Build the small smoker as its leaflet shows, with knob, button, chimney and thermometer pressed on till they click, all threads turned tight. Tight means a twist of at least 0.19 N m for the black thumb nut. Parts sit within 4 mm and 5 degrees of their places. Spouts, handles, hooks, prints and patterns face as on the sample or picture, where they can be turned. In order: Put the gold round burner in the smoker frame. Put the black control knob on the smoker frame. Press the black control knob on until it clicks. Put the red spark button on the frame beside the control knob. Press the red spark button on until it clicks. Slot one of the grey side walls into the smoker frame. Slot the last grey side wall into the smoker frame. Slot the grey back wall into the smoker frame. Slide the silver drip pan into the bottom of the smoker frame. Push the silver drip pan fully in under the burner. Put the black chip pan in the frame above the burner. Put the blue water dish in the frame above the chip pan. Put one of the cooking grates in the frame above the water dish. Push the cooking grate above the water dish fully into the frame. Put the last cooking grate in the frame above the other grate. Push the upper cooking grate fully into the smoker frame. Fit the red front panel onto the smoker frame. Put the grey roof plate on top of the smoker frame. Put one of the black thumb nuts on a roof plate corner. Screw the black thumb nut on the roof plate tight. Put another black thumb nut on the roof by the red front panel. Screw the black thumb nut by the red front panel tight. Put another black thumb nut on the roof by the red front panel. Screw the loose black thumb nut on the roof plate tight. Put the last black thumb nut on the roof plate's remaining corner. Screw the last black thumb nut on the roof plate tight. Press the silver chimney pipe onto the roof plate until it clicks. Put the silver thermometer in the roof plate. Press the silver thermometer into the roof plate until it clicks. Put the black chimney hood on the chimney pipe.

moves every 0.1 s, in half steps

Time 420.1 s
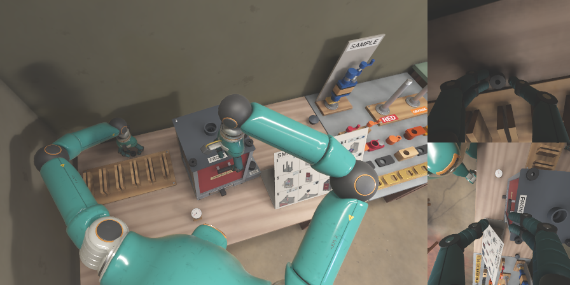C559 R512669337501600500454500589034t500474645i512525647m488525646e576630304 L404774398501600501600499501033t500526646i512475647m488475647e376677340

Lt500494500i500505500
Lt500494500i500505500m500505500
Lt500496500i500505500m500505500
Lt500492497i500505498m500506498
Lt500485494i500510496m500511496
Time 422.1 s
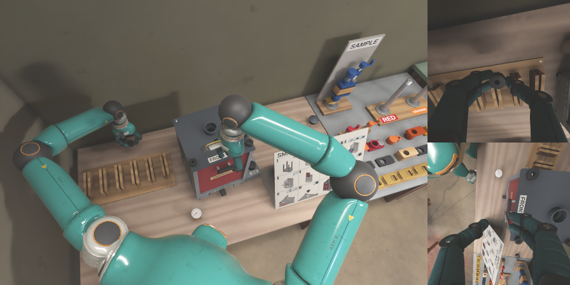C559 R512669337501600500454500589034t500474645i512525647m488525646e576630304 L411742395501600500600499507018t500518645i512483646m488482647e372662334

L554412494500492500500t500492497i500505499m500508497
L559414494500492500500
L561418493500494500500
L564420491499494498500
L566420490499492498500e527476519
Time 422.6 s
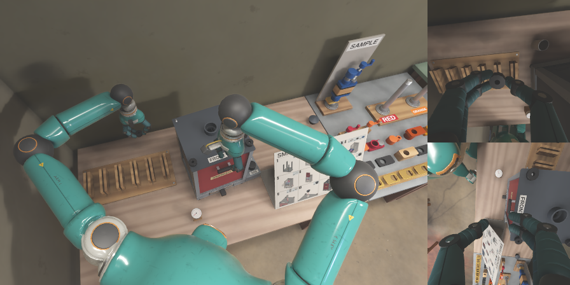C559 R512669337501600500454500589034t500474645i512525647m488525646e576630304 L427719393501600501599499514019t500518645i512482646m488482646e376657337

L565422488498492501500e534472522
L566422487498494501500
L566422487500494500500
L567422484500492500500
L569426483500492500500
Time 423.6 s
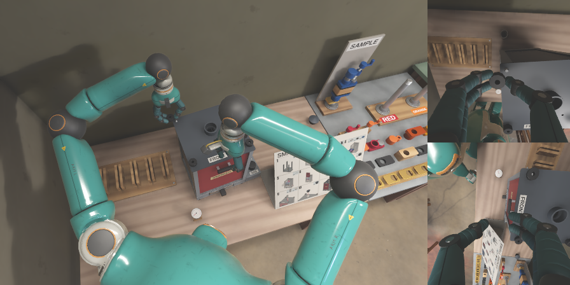C559 R513669337501600500454500589034t500474645i512525647m488525646e576630304 L464685387501600500596499526019t500518645i512482646m488482647e401645350

L523500503
L508502502t500494498m500506498
Li500503499
hold
hold
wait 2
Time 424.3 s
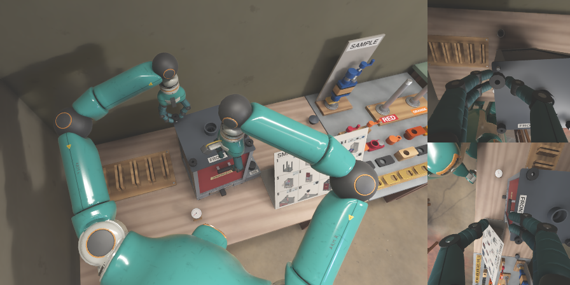C559 R512669337501600500454500589034t500474645i512525647m488525646e576630304 L468685388501600500596499527019t500518645i512482646m488481647e404645351

L497508506
L496516514
L496518514
L498514508
L499512503
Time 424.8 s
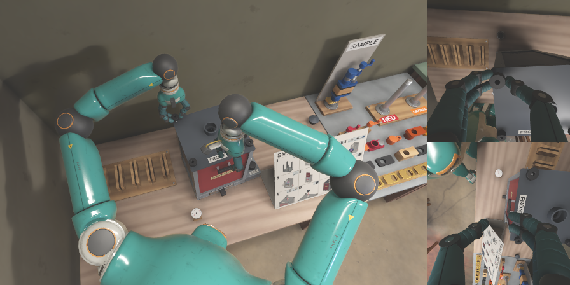C559 R512669337501600500454500589034t500474645i512525647m488525646e576630304 L467688390501600500596499527019t500518645i512482646m488481647e404647352

L500512500
L500510500
L500508500e499496498
L500506500
hold
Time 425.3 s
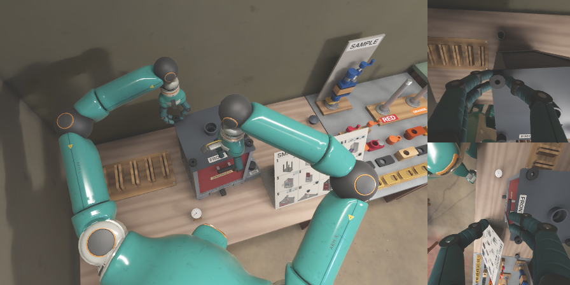C559 R512669337501600500454500589034t500474645i512525647m488525646e576630304 L467690390501600500596499527019t500519646i512482646m488482646e404647352

hold
Lt500492497i500504498
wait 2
L500502500500510500500t500494498i500503499
L500502500500522500500m500505498
L499502498500542500500t500495498i500502500
L499502498500562500500t500494498
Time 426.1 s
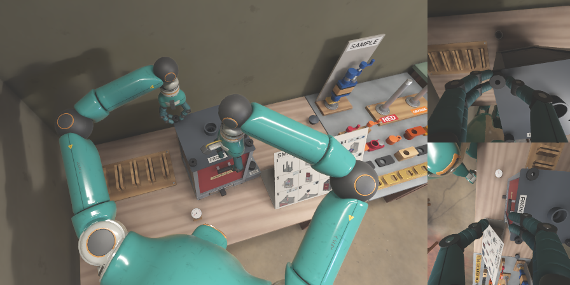C559 R512669337501600500454500589034t500474645i512525647m488525646e576630304 L467691390501600500599499510019t500519645i512482646m488482646e404648352

L499502498500584500500t500493498i500503500m500505499
L499502498501600502500t500491497i500505498m500506498
L499502498501606502500t500490497i500506498m500507498
L500502500500608500500t500491497i500505498e501504502
L500502500498608501500t500492497i500504499
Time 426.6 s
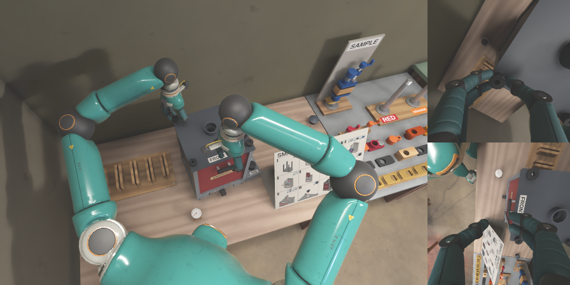C559 R512669337501600500454500589034t500474645i512525647m488525646e576630304 L467691390500600500577500437019t500518645i512483646m488482646e404650353

L497502499500608500500
L498502501500606500500
L498502501500606500500
L498500501500608500500
L498498501500606500500e501502502
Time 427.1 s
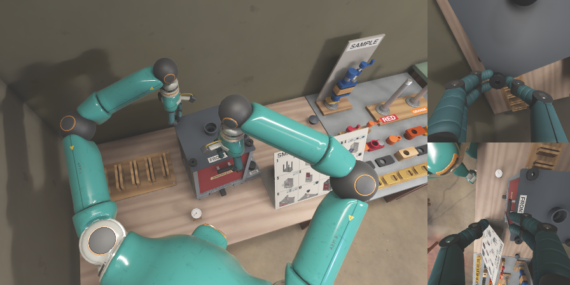C559 R512669337501600500454500589034t500474645i512525647m488525646e576630304 L466691390501600500480500402019t500518645i512482646m488482646e404652353

L501498502500592500500
L501496502500576500500
L501494502500554500500
L501494502500534500500
L502494499500516500500
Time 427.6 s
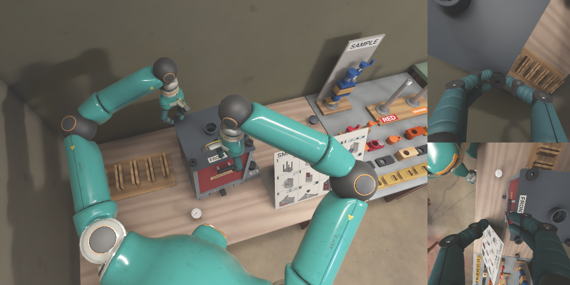C559 R512669337501600500454500589034t500474645i512525647m488525646e576630304 L466690390500600500429500430019t500519645i512482646m488482646e404653354

hold
Lt500492497m500506498
hold
L501496502t500494498i500503499m500504499
L500500500t500498500i500501500m500501500
L500504500500498500500t500501500i500499500m500499500
L500504500500490500500t500502500i500498500m500498500
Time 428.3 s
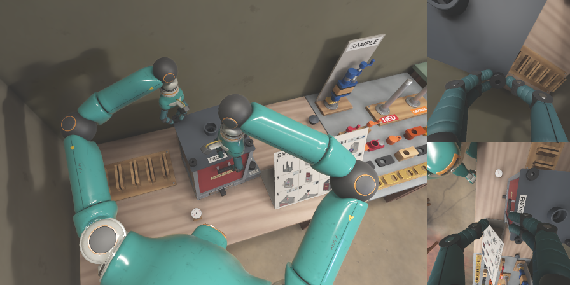C559 R512669337501600500454500589034t500474645i512525647m488525646e576630304 L466690390501600500427501432022t500520646i512482646m488481647e404653354

L500504500500478500500t500503500i500496500m500497500
L500502500500458500500t500504500i500495500m500495500
L500500500500438500500m500497500
L502500499500414500500m500498500e501488497
L502500499500398500500m500499500
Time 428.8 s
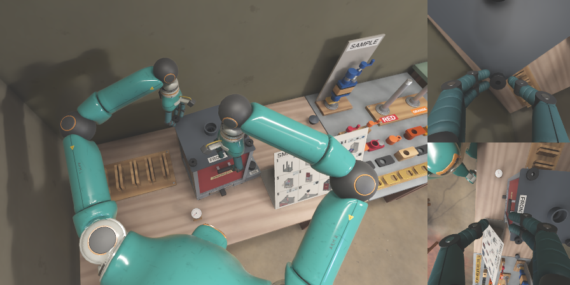C559 R512669337501600500454500589034t500474645i512525647m488525646e576630304 L467691390500600500474500403030t500524646i512477646m488477647e404652353

L500500500500392500500i500499500
L500500500500390500500
L500500500500390500500
L500500500500390500500
L501500502500390500500e500486496
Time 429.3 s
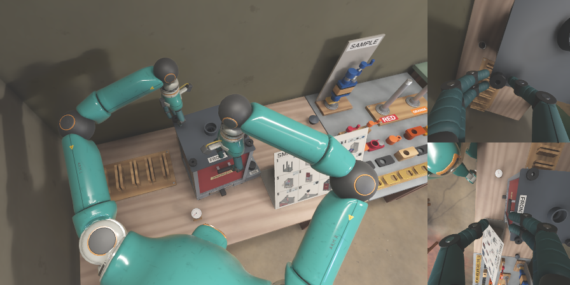C559 R512669337501600500454500589034t500474645i512525647m488525646e576630304 L467691390500600500568500426031t500525646i512476646m488476647e404651353

L501500502500390500500
L501500502500388500500
L500500500502388499500
L500500500502390499500
L500500500500390500500
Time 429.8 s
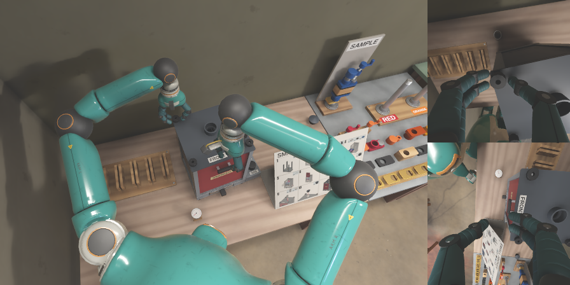C559 R512669337501600500454500589034t500474645i512525647m488525646e576630304 L467691390501600500598499519031t500525646i512476646m488476647e403648352

L501500502500390500500e502486496
L501500502500390500500
L498498501500390500500
L498500501500390500500
L498500501500390500500
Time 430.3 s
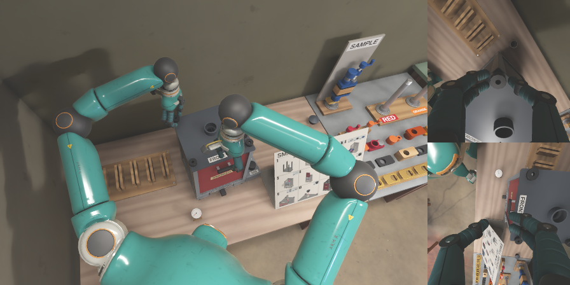C559 R512669337501600500454500589034t500474645i512525647m488525646e576630304 L467691390500600500535500594031t500525646i512476646m488476647e404645351

L500500500500392500500t500495499i500504500m500504500e498484492
L500500500500404500500t500494499m500505500
L499498498500424500500t500495500i500504500m500505500
L497502499500448500500t500499500i500501500m500501500
L498500501500470500500t500494498i500504499m500504499
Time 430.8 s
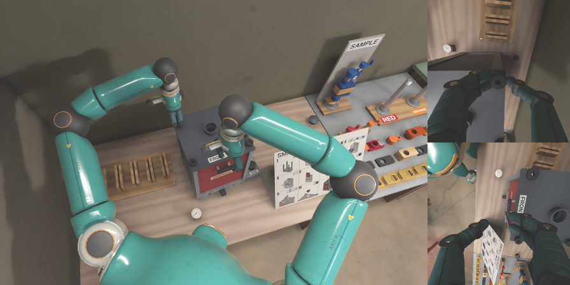C559 R512669337501600500454500589034t500474645i512525647m488525646e576630304 L466691390500600500467500594022t500520646i512480646m488481647e404643350

L500500500500494500500t500487495i500509497m500509497
L502498499500516500500t500485494i500511496m500511496
L502498499500542500500i500508497m500509496
L502498499500564500500t500486495i500509498m500509497
L502498499500586500500t500487495i500508498
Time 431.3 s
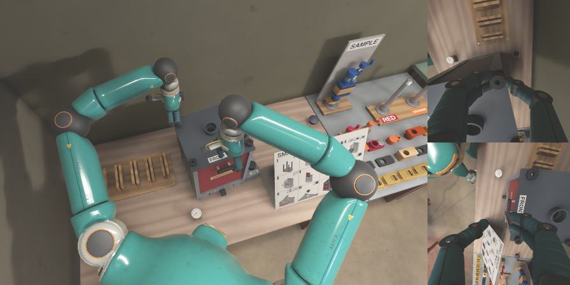C559 R512669337501600500454500589034t500474645i512525647m488525646e576630304 L466691391500600500500500600017t500517645i512483646m488483646e404644351

L502498499500602500500
L501498497500608500500t500489496i500507498m500507498
L501498497500610500500t500491496i500506498e498506501
L501498497500612500500t500491497i500505498m500506498
L501500497500610500500t500492498i500504499m500505499
